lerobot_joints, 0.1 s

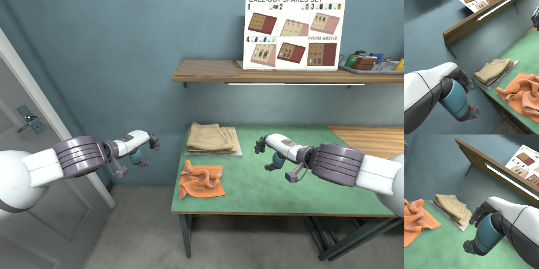R joints 87 76 -73 135 26 -48 64, 643 -242 970, 36 10 -93, 89 25 37, 50, tips 21 23 153, 30 93 155, 6 93 155. L joints 75 70 -58 134 31 -50 54, 655 206 977, 36 -13 -93, -86 33 -38, 50, tips 21 -23 153, 30 -93 155, 5 -94 154. Torso joints 435. Base. Head 0 37. Camera 224 0 1403, 80 0 -60, 0 -100 0
{"right_j1.pos": 87.4, "right_j2.pos": 76.5, "right_j3.pos": -73.1, "right_j4.pos": 135.1, "right_j5.pos": 25.8, "right_j6.pos": -48.2, "right_j7.pos": 64.3, "right_grip.pos": 42, "right_thumb_x.pos": 20.9, "right_thumb_y.pos": 22.9, "right_thumb_z.pos": 153.1, "right_index_x.pos": 29.8, "right_index_y.pos": 92.9, "right_index_z.pos": 154.5, "right_middle_x.pos": 6.0, "right_middle_y.pos": 93.3, "right_middle_z.pos": 154.7, "left_j1.pos": 75.3, "left_j2.pos": 70.4, "left_j3.pos": -57.6, "left_j4.pos": 133.5, "left_j5.pos": 31.0, "left_j6.pos": -49.8, "left_j7.pos": 53.5, "left_grip.pos": 42, "left_thumb_x.pos": 21.2, "left_thumb_y.pos": -22.9, "left_thumb_z.pos": 153.0, "left_index_x.pos": 30.0, "left_index_y.pos": -92.8, "left_index_z.pos": 154.7, "left_middle_x.pos": 5.4, "left_middle_y.pos": -93.6, "left_middle_z.pos": 154.2, "t1.pos": 434.8, "forward.pos": 0.0, "left.pos": 0.0, "turn_left.pos": 0.0, "pan.pos": 0.0, "tilt.pos": 37.1}

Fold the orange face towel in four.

{"right_j1.pos": 87.5, "right_j2.pos": 74.9, "right_j3.pos": -73.1, "right_j4.pos": 134.5, "right_j5.pos": 26.2, "right_j6.pos": -50.0, "right_j7.pos": 64.3, "right_grip.pos": 42, "right_thumb_x.pos": 20.9, "right_thumb_y.pos": 23.1, "right_thumb_z.pos": 153.1, "right_index_x.pos": 29.8, "right_index_y.pos": 92.8, "right_index_z.pos": 154.6, "right_middle_x.pos": 6.0, "right_middle_y.pos": 93.2, "right_middle_z.pos": 154.8, "left_j1.pos": 75.6, "left_j2.pos": 70.0, "left_j3.pos": -57.7, "left_j4.pos": 133.1, "left_j5.pos": 31.5, "left_j6.pos": -50.4, "left_j7.pos": 53.4, "left_grip.pos": 42, "left_thumb_x.pos": 21.3, "left_thumb_y.pos": -24.2, "left_thumb_z.pos": 153.0, "left_index_x.pos": 30.0, "left_index_y.pos": -91.3, "left_index_z.pos": 154.7, "left_middle_x.pos": 5.4, "left_middle_y.pos": -92.1, "left_middle_z.pos": 154.2, "t1.pos": 434.8, "forward.pos": 0.0, "left.pos": 0.1, "turn_left.pos": 0.0, "pan.pos": 0.0, "tilt.pos": 37.1}
